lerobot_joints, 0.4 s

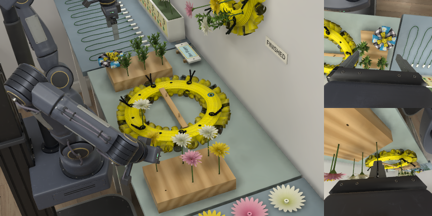R joints 6 -15 -47 119 23 67 -114, 278 -364 130, 48 52 -71, -74 67 -1, 2. L joints 2 -8 5 99 -19 90 2, 325 301 235, 0 0 -100, 0 100 0, 110. Torso joints 455. Base. Camera 59 -1426 1136, 19 77 -61, 94 -31 -10
{"right_j1.pos": 5.9, "right_j2.pos": -14.9, "right_j3.pos": -46.8, "right_j4.pos": 118.8, "right_j5.pos": 23.0, "right_j6.pos": 66.8, "right_j7.pos": -113.7, "right_grip.pos": 2, "left_j1.pos": 2.4, "left_j2.pos": -8.0, "left_j3.pos": 4.6, "left_j4.pos": 99.3, "left_j5.pos": -19.4, "left_j6.pos": 89.6, "left_j7.pos": 2.4, "left_grip.pos": 100, "t1.pos": 454.7, "forward.pos": 0.0, "left.pos": 0.0, "turn_left.pos": 0.0}

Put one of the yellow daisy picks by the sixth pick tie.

{"right_j1.pos": 4.6, "right_j2.pos": -18.3, "right_j3.pos": -34.3, "right_j4.pos": 122.6, "right_j5.pos": 22.3, "right_j6.pos": 60.5, "right_j7.pos": -100.9, "right_grip.pos": 0, "left_j1.pos": 2.4, "left_j2.pos": -8.0, "left_j3.pos": 4.6, "left_j4.pos": 99.3, "left_j5.pos": -19.4, "left_j6.pos": 89.6, "left_j7.pos": 2.4, "left_grip.pos": 100, "t1.pos": 454.7, "forward.pos": 0.0, "left.pos": 0.0, "turn_left.pos": 0.0}
